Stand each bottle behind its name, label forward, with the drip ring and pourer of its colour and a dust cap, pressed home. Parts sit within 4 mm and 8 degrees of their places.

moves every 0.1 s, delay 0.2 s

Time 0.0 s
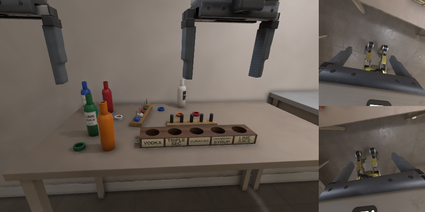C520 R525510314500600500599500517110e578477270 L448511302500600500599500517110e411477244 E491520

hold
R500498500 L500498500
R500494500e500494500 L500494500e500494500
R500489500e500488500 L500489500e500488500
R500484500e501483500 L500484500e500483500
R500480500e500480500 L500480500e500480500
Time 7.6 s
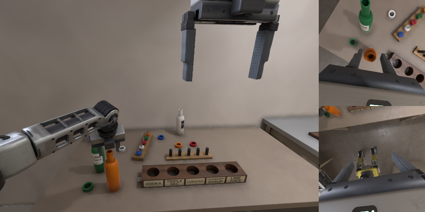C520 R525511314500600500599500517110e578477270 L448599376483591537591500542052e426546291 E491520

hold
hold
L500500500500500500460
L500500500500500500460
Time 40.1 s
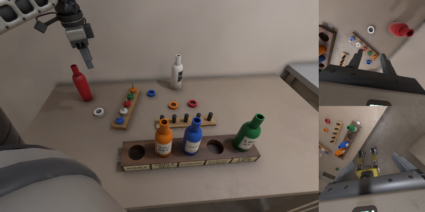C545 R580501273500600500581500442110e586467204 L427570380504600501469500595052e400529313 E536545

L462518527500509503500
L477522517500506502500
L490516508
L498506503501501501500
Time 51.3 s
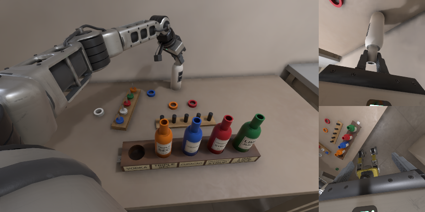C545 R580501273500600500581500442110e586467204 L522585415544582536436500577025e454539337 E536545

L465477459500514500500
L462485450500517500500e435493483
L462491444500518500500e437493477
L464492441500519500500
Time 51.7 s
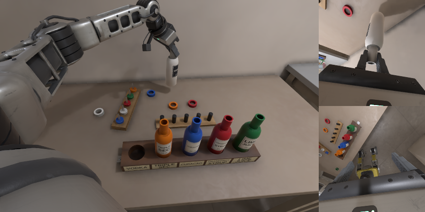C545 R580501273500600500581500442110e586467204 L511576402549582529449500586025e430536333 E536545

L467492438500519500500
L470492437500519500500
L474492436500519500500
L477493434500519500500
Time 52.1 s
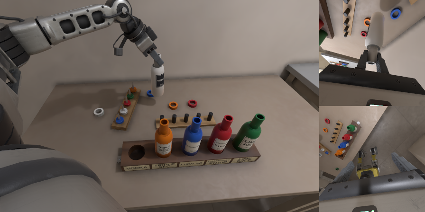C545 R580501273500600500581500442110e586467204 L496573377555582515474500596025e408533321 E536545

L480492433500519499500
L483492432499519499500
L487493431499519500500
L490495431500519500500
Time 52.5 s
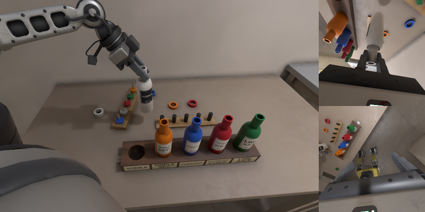C545 R580501273500600500581500442110e586467204 L486569345558582498504500600025e394527306 E536545

L493501435500517500500e485495473
L495508442499515500500
L498518462499510500500
L499523481500505500500
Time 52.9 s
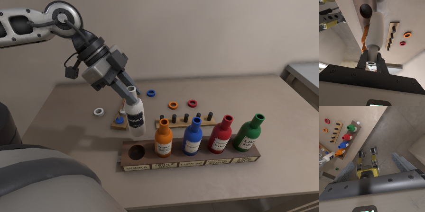C545 R580501273500600500581500442110e586467204 L483570320555582485526500597025e388525294 E536545

L500515494500502500500
L499505499
hold
hold
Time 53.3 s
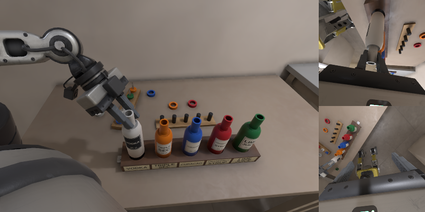C545 R580501273500600500581500442110e586467204 L483577312554582481533500594025e387524293 E536545

L500506501500499500500
L500513502500498500500
L500517501
L500518500
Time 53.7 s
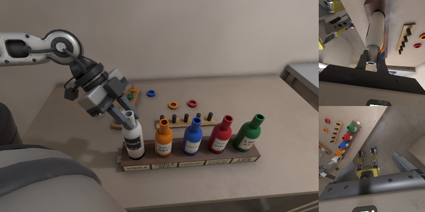C545 R580501273500600500581500442110e586467204 L483579313554582482532500595025e388524294 E536545

L500517499
L499513500
L499507500
hold
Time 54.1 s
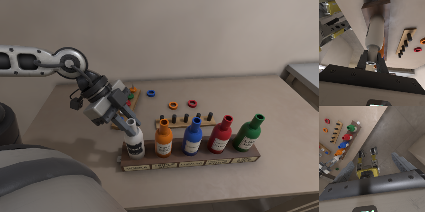C545 R580501273500600500581500442110e586467204 L483587313554582482531500595025e388524295 E536545

hold
L500499500
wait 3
L500500500500500500519
hold
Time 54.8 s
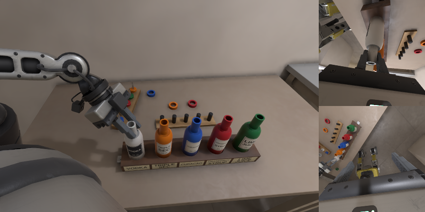C545 R580501273500600500581500442110e586467204 L482588313554582482531500595025e389524296 E536545

hold
hold
L500495500
L500482499
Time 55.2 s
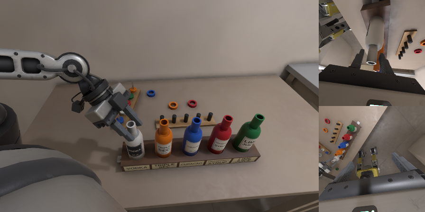C545 R580501273500600500581500442110e586467204 L482588313554582482531500595044e389524296 E536545

L501470500500500500518
L502463503500500501500
L505467510501500502500
L510484520502500505500
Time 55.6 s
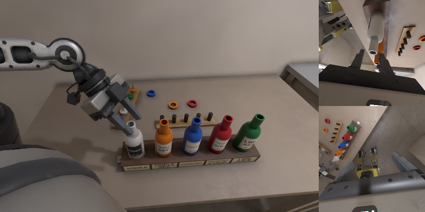C545 R580501273500600500581500442110e586467205 L483575314553583482531500595044e388523294 E536545

L513500526502500507500
L514509526502501507500
L514515528502501507500
L518523536503500509500
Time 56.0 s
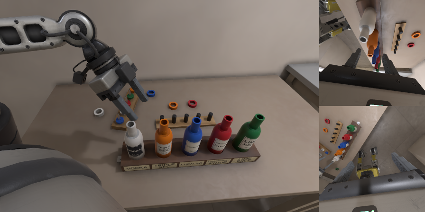C545 R580501273500600500581500442110e586467204 L488575324545588484532500595062e395528306 E536545

L522529543504500511500
L524532547505501512500e545518538
L523533548505501512500
L523533548505500512500
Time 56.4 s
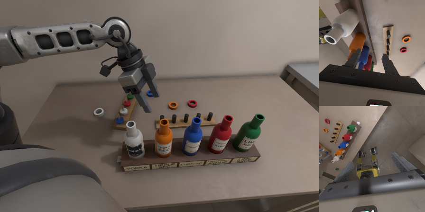C545 R580501273500600500581500442110e586467204 L496586340532594488533501594062e411536323 E536545

L523534548505500512500
L524534548506501512500
L523535547506501512500
L521538544505501511500
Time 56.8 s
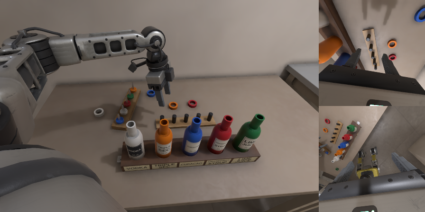C545 R580501273500600500581500442110e586467204 L508602364512599495534501594062e433542334 E536545

L518538538504501509500
L511535525504500506500
L505527514503500503500
L501514506
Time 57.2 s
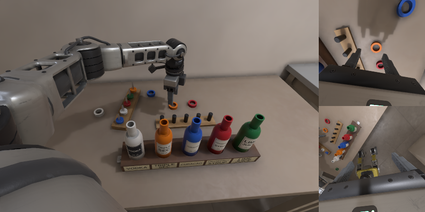C545 R580501273500600500581500442110e586467204 L514618377500600499534501594062e456548336 E536545

hold
L500500501
hold
hold
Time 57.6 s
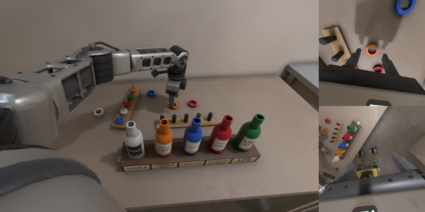C545 R580501273500600500581500442110e586467204 L515620378500600500534500594062e458550335 E536545

L500515500
L500528500
L499524499
L500509500500500500460
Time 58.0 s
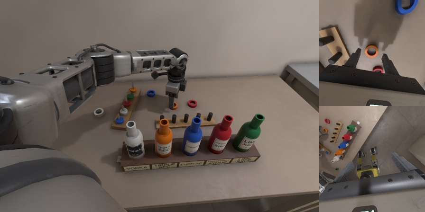C545 R580501273500600500581500442110e586467204 L515627378500600500534500594062e460552334 E536545

L500502500500500500460
L500500500500500500460
L500500500500500500490
L500498501500500500490
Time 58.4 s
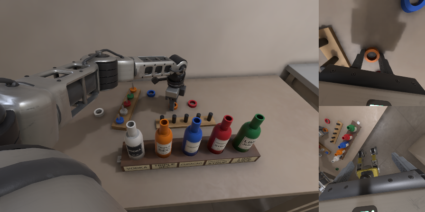C545 R580501273500600500581500442110e586467204 L515628378500600500534500594040e461553334 E536545

L499487500500500500490
L498474498
L491462489
L483456479
L477457470
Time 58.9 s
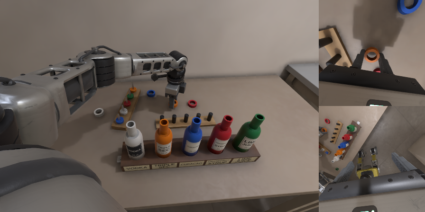C545 R580501273500600500581500442110e586467204 L514621377500600500534500594040e455549336 E536545

L475460463
L477463457
L480464454
L484465453
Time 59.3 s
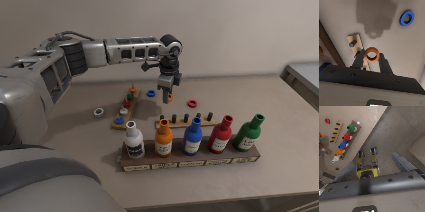C545 R580501273500600500581500442110e586467204 L503601361500600501534499594040e436541334 E536545

L489465452e481484495
L494465451
L498465450
L502466450
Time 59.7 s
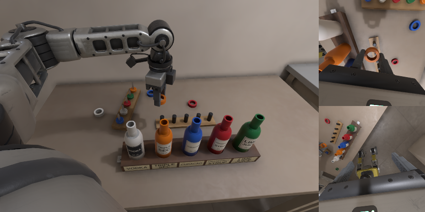C545 R580501273500600500581500442110e586467204 L498587343500600501534499594040e427535332 E536545

L506470451
L509481458
L509495468
L506510481
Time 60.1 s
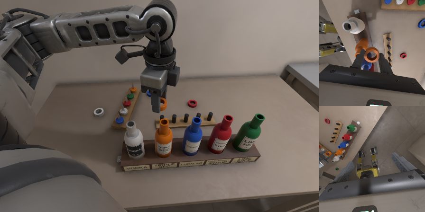C545 R580501273500600500581500442110e586467205 L500574323500600501534499594040e431532334 E536545

L503519492
L501514498
L500505499
hold
